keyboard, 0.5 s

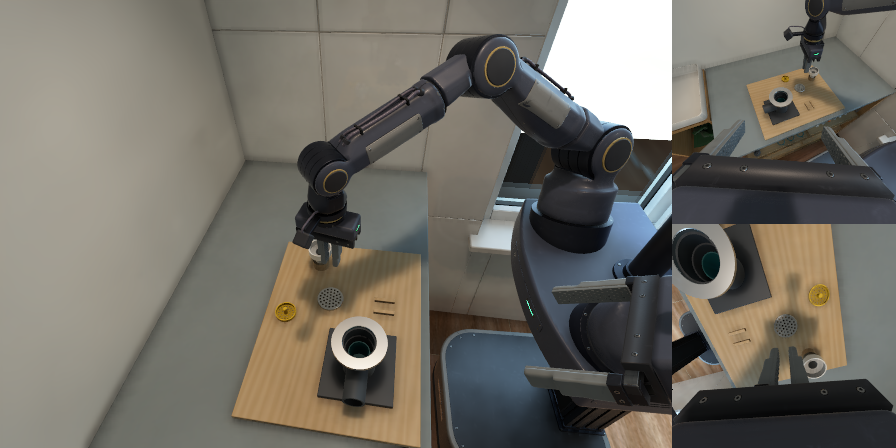R -32 581 473, 0 100 0, -94 0 34, 13. L 223 379 198, -62 68 39, 58 5 82, 110. Camera 735, -3 71 70, 100 4 0

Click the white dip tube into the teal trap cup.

R> a26 f34 w84 L> w1
